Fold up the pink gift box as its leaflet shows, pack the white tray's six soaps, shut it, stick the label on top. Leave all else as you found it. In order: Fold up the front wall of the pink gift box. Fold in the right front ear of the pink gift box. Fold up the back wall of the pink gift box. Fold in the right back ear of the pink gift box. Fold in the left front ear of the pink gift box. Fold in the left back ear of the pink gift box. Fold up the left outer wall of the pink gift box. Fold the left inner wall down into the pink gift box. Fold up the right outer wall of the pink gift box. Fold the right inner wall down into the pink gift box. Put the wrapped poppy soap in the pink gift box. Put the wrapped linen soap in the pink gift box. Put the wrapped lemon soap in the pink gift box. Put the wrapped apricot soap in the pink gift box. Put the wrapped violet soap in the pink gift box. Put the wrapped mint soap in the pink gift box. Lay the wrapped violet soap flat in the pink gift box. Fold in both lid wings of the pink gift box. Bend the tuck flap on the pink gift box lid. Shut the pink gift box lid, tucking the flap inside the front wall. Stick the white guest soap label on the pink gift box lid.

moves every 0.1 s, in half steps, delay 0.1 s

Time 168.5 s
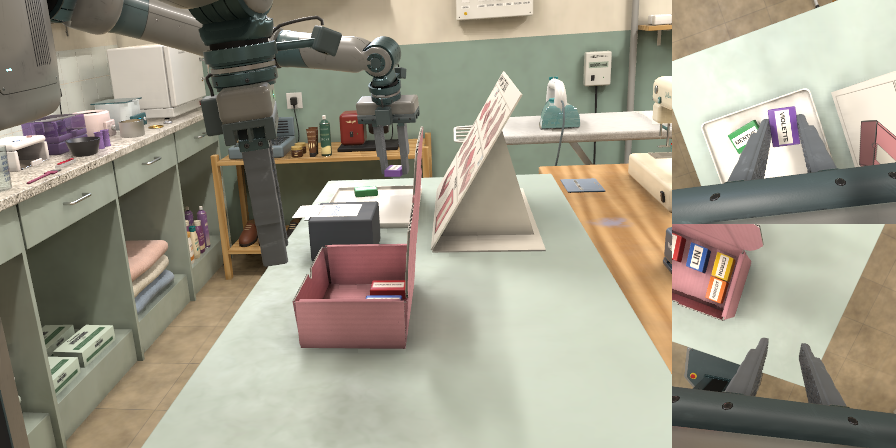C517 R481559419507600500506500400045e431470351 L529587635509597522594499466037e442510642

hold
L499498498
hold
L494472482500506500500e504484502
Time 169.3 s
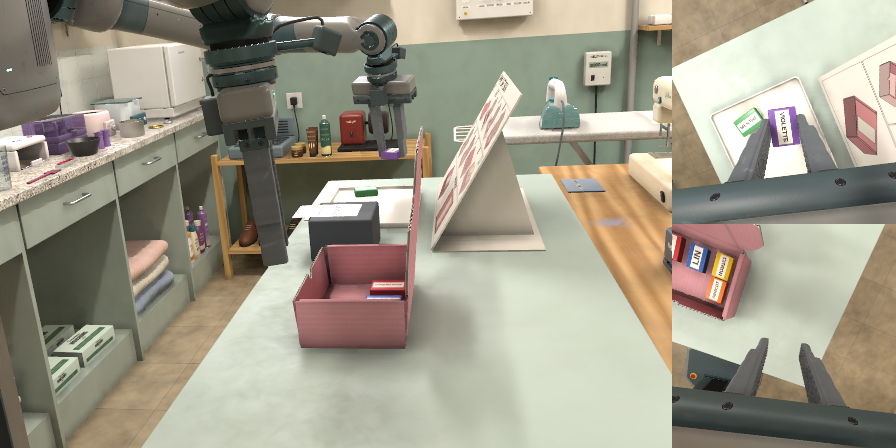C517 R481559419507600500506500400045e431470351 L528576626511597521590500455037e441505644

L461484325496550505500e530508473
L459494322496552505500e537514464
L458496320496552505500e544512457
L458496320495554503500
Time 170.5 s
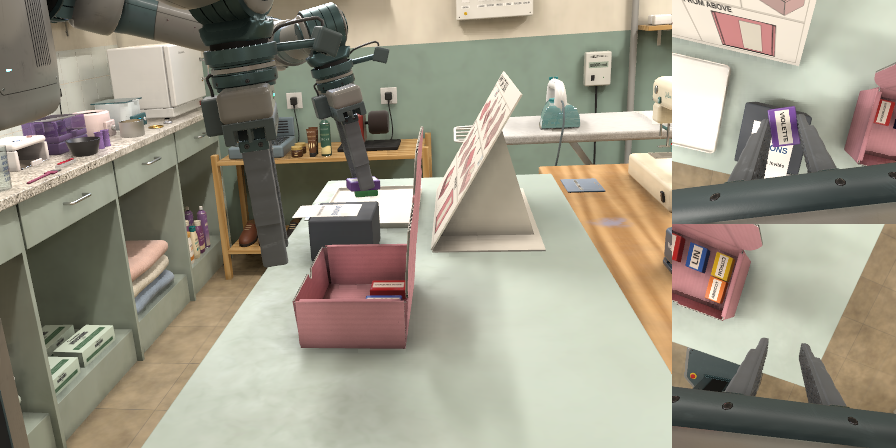C517 R482560419507600500506500400045e431470351 L508572535521598503517499401037e464512615

L463502324501552495500
L466504325500544496500
L466506325500528496500e539512351
L469518330e527518346
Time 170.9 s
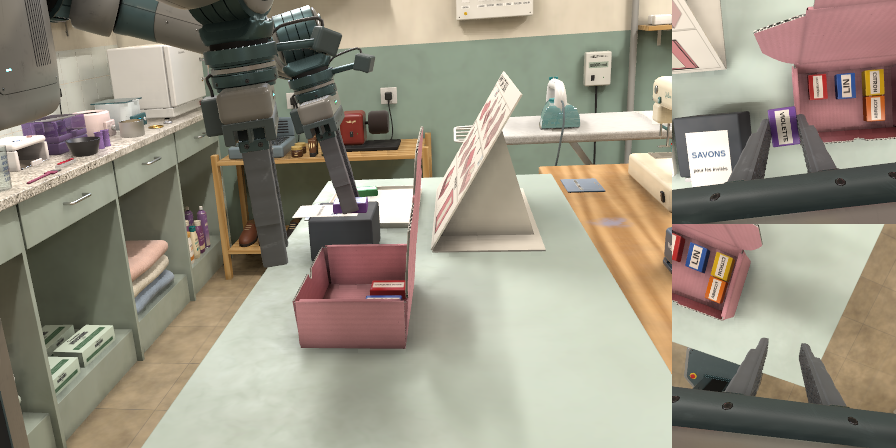C517 R481560419507600500506500400045e431470351 L501573500523597497486500401037e475516586

L473540337e513526346
L482570371
L493600422
L501606471
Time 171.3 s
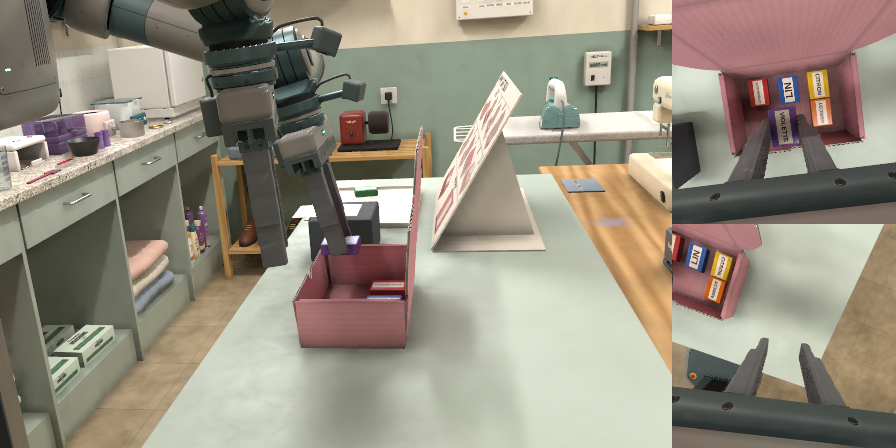C517 R481560418507600500506500400045e431470351 L498581477523597497485501401037e477519566

L503592498
L503566505
L500546504
L499530503
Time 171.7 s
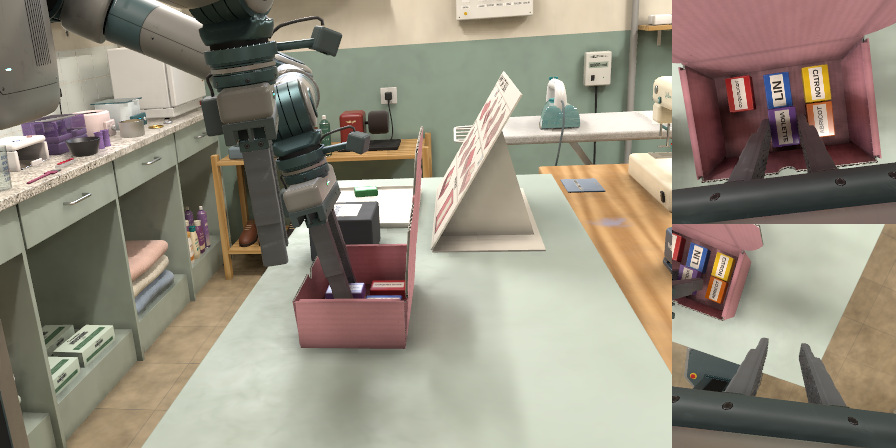C517 R482559419507600500506500400045e431470351 L499596475524597497485500401037e473528562

L497520502500502500500
hold
hold
hold
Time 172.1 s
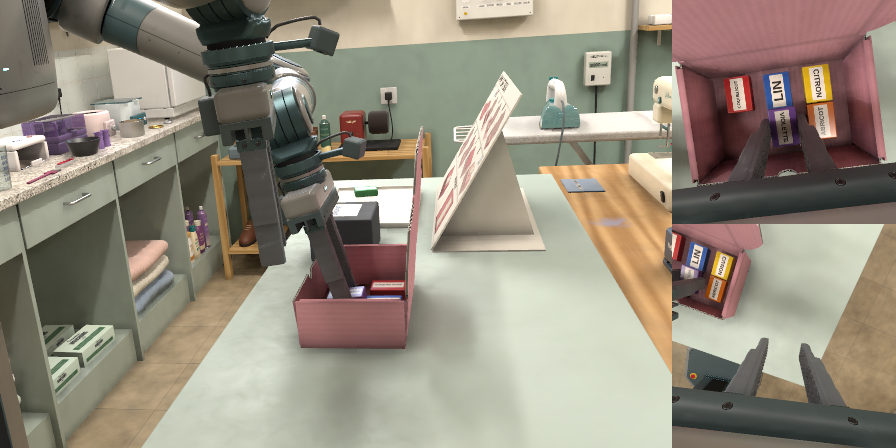C517 R481559419507600500506500400045e431470351 L499597475526596496485500401037e472529562

hold
L498514504500500504514
L498514504500500504509
hold
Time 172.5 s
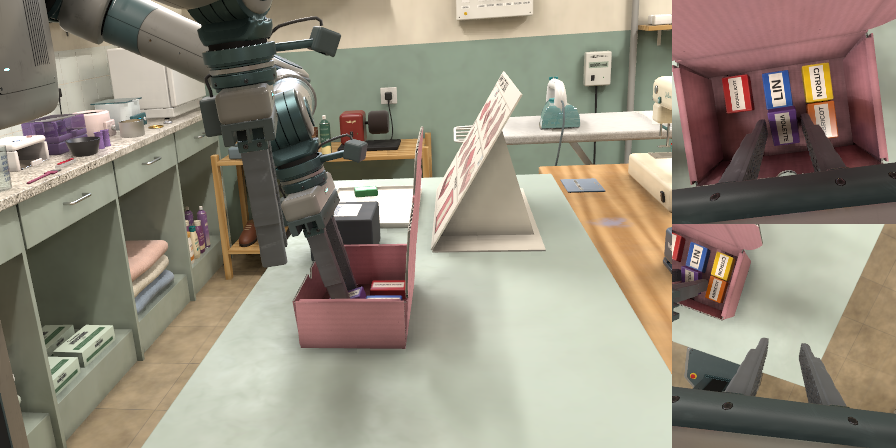C517 R481560419507600500506500400045e431470351 L499599475525597496485500401051e472530562

L497498502
L495478503e508484502
L493446504
L493404516
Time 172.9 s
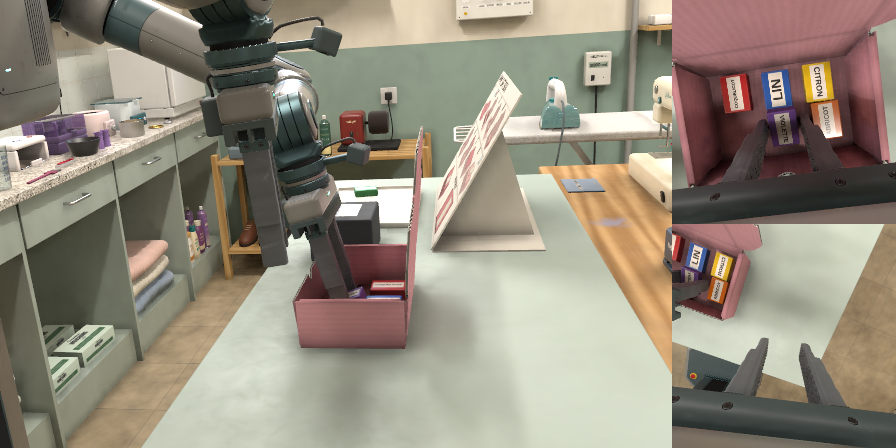C517 R481559419507600500506500400045e431470351 L499598475524597496484500401046e472530562

L492368533
L497368574e525434569
L510400622500498500500e511444612
L522442662500494500500e493460648
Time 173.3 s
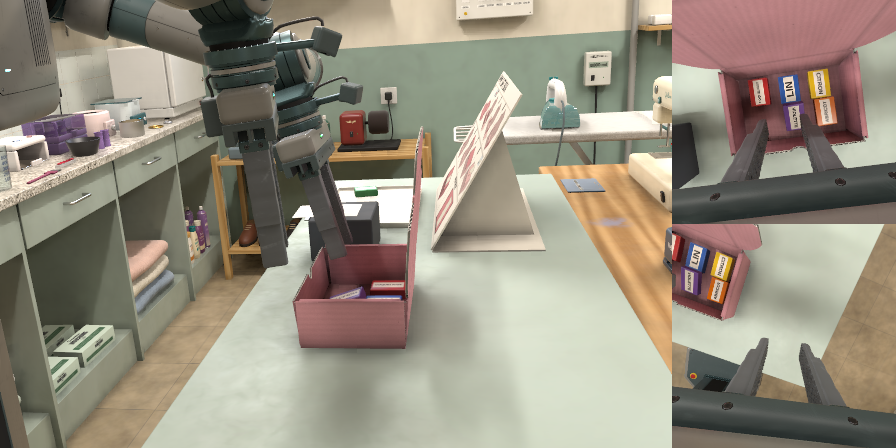C517 R482560419507600500506500400045e431470351 L498578482525597496484500401046e476521567

L530470683501492502500e474472664
L531486689501492502500e459476666
L528490688501492502500e446476663
L524494688501492502500e434476658
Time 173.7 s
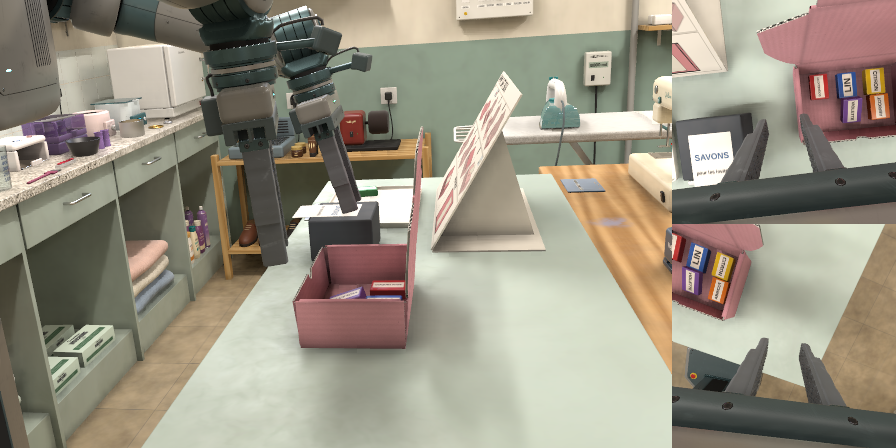C517 R482559419507600500506500400045e431470351 L503572513524597497488500401046e473514595

L519496689500492500500e422474654
L515498689500490500500e414472644
L511500691500490500500
L509502690500492500500
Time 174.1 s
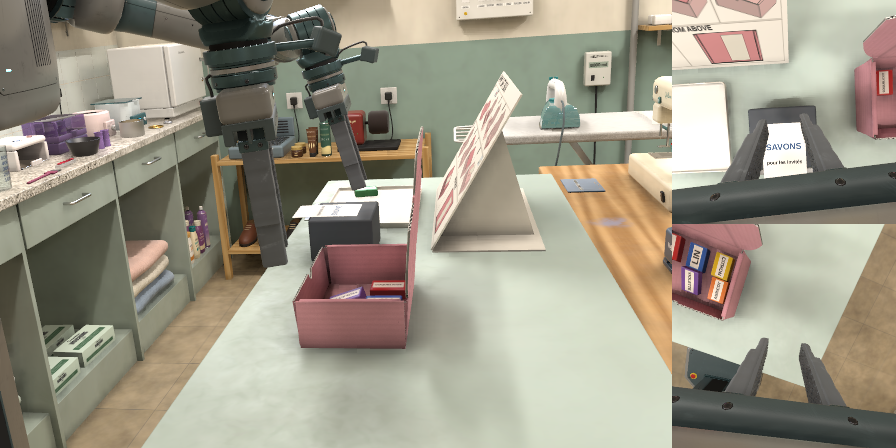C517 R481560419507600500506500400045e430470350 L507572546524597498493499400046e460510623

L509502690502492499500
L508502689502492499500
L508502689503492501500e401464584
L509500688500492500500e406462572
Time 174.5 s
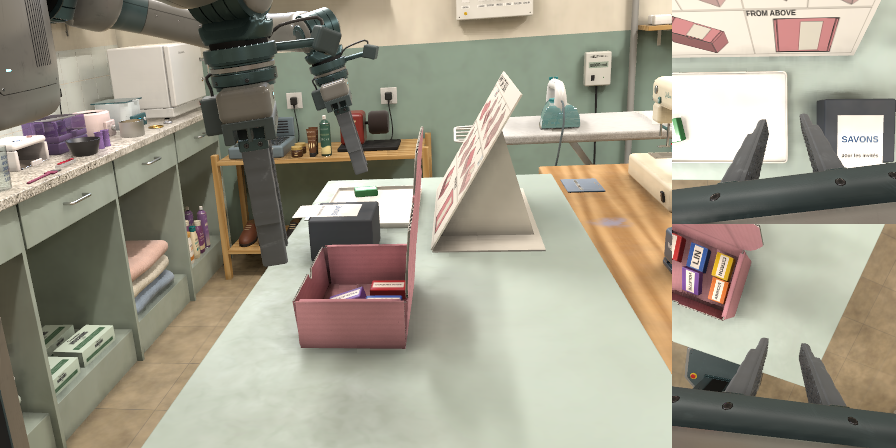C517 R481559419507600500506500400045e431470350 L509573579524597499498499400046e441505644

L509500688500492500500e411460562
L508502689500490500500e417468552
L507506687502490499500e427474541
L507528673e446486527
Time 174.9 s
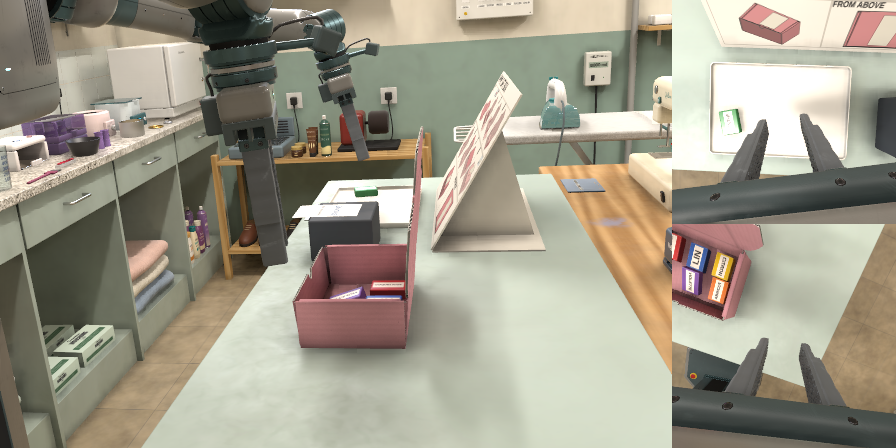C517 R481559419507600500506500400045e431470351 L511574616524597500504499400046e422497658

L507566645502496499500
L503578603
L501556556
L498522520
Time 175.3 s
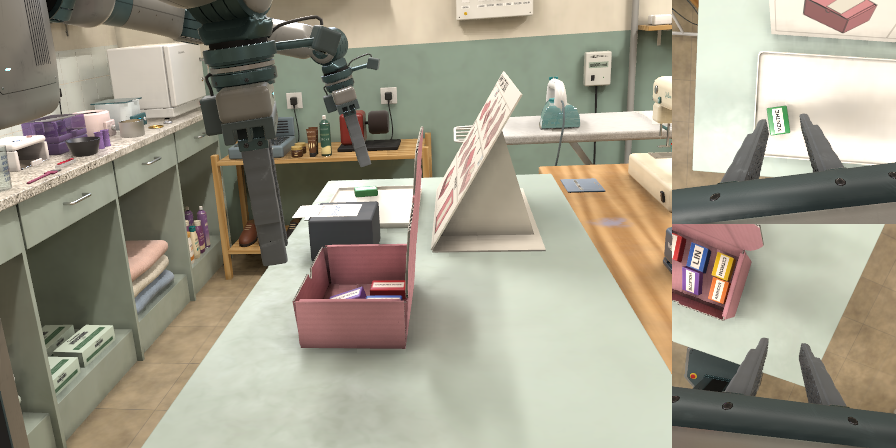C517 R481559419507600500506500400045e431470351 L512583636524597500506499400046e417497660

hold
L496498498
hold
L499518498
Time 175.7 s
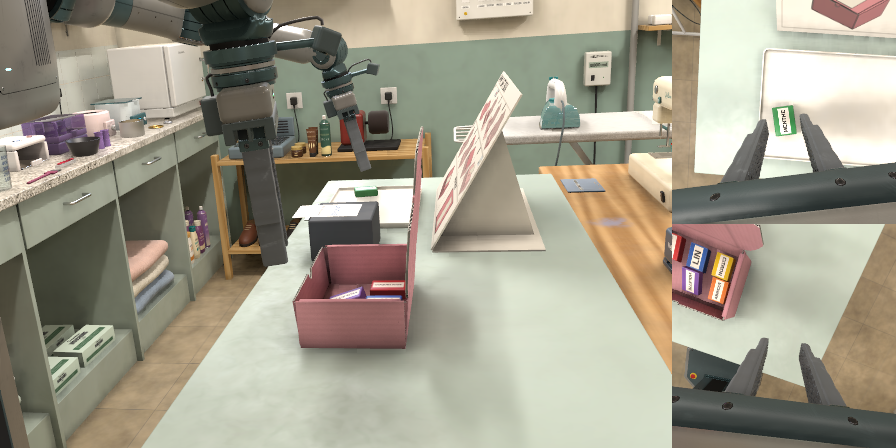C517 R481559419507600500506500400045e431470351 L512585637524597501506500400046e416498660

L500554500
L500574500502498499500
L499568498
L499548498
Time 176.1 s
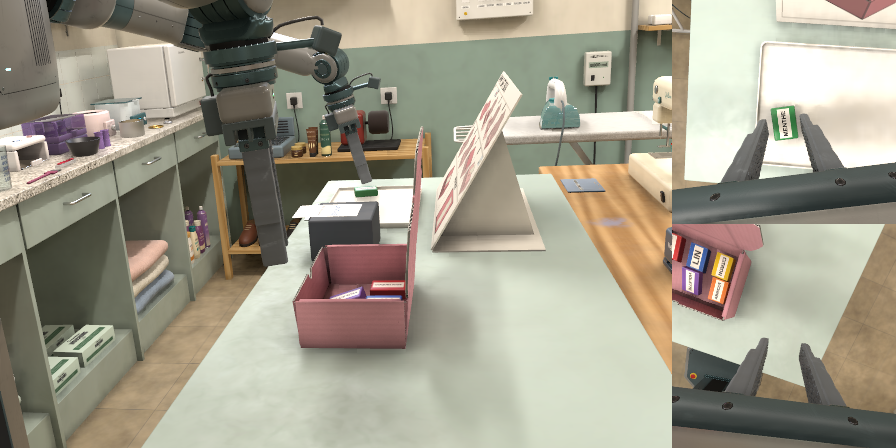C517 R481559419507600500506500400045e431470351 L512594637524597502506500400046e418501658

L497530499
L497518499
hold
L499502498
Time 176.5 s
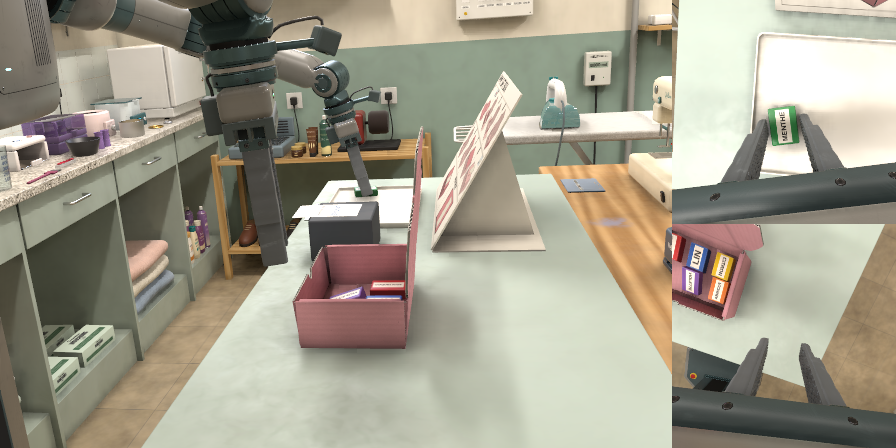C517 R481559419507600500506500400045e431470351 L512600637524597502507500400046e419504657

hold
L499498498500500500480
hold
hold
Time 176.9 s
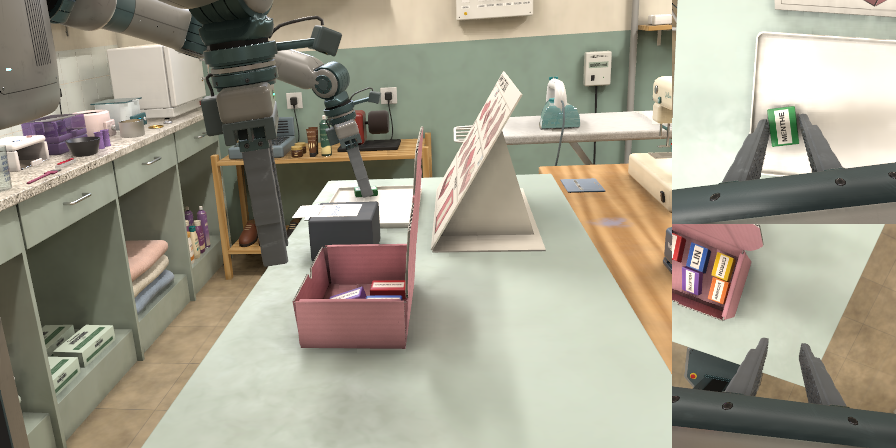C517 R481559419507600500506500400045e431470351 L512600637524597502507500400037e419504657

hold
L497488499
L497474499
L497446499
L497418499
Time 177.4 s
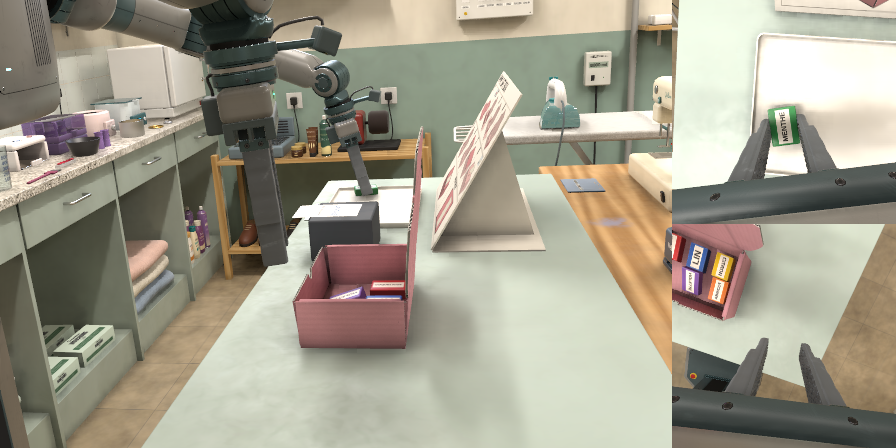C517 R482559419507600500506500400045e431470351 L512599637524597502507500400037e419504657

L497416499
L497444499
hold
hold
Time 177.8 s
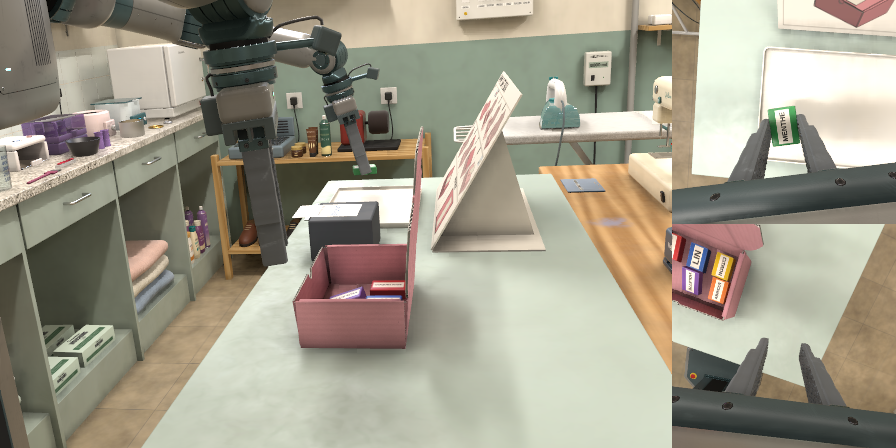C517 R481559419507600500506500400045e431470351 L512586637525597502507500400037e417499659

hold
hold
L495452468500502500500e505482501
L492412432500504500500
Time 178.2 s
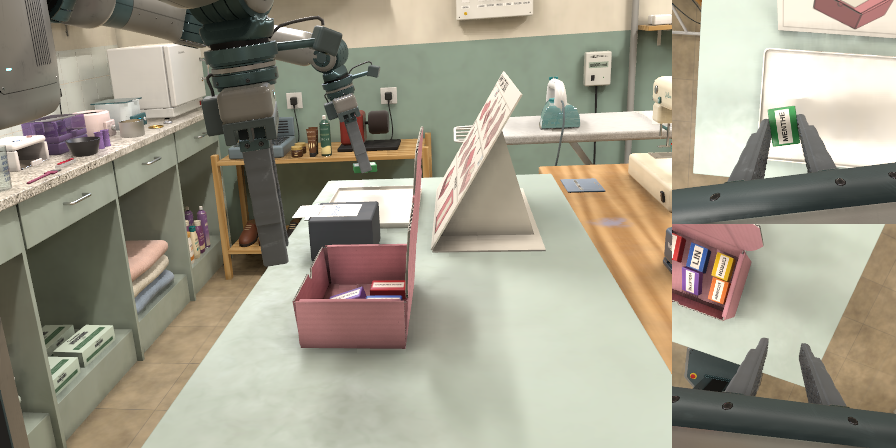C517 R482559419507600500506500400045e431470351 L512586637524597502507500400037e417499659

L491410384500508500500
L489446348501508502500
L490478327499510503500
L490490320500510500500e580526455
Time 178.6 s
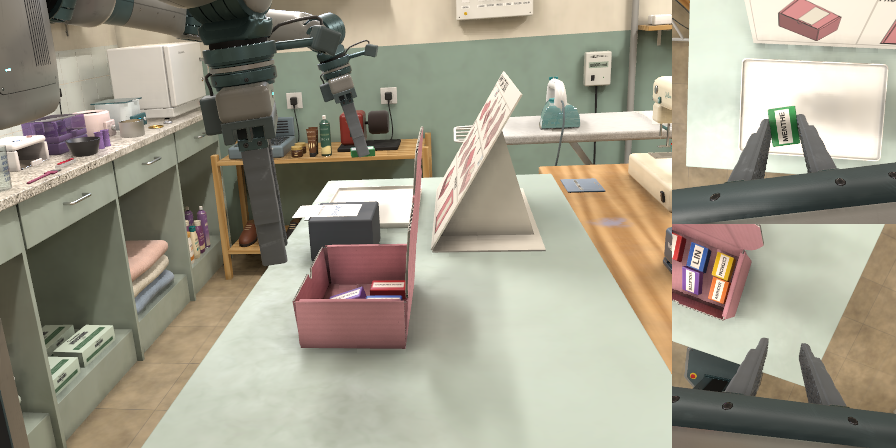C517 R481559419507600500506500400045e431470351 L511574620525597501503501400037e420496659

L490494320498510501500e587528446
L488496319500510500500e594532435
L485496318498508501500e600536422
L487494317500508500500e605536410
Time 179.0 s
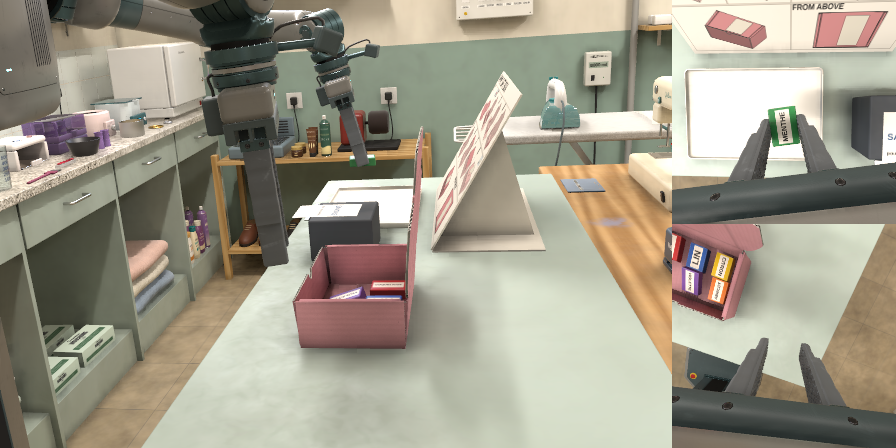C517 R482559419507600500506500400045e431470351 L510573589524597500498501400037e434501650

L488494319500508500500e604534401
L488496319498510501500e601534391
L486496320497510499500e596532380
L486498320497510499500e592530369
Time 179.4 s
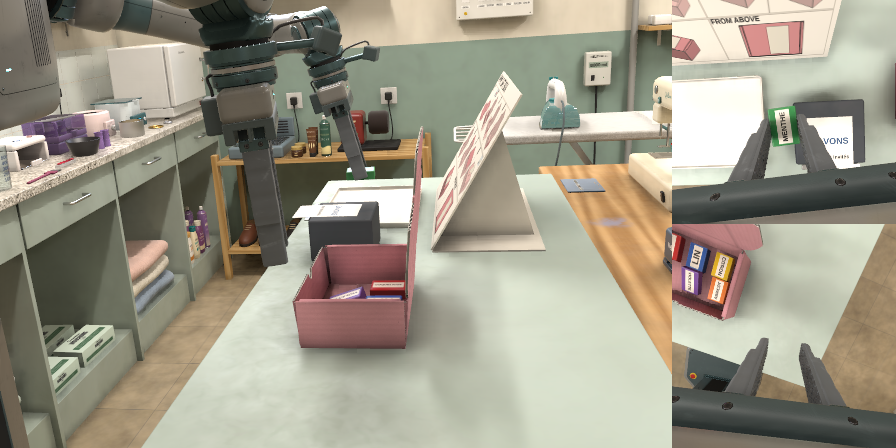C517 R482559419507600500506500400045e431470351 L508572557524597499493501400037e452507633

L481500320499510498500e587528360
L478502322500510500500
L472504324
L470510325
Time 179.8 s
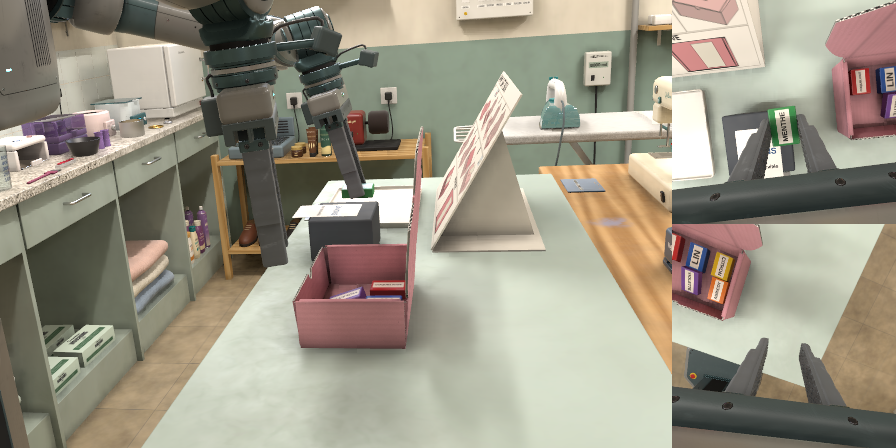C517 R481560419507600500506500400045e431470351 L506573526524597497487501401037e467512610

L470530332499502498500
L474556348e521540355
L487586396
L499606447
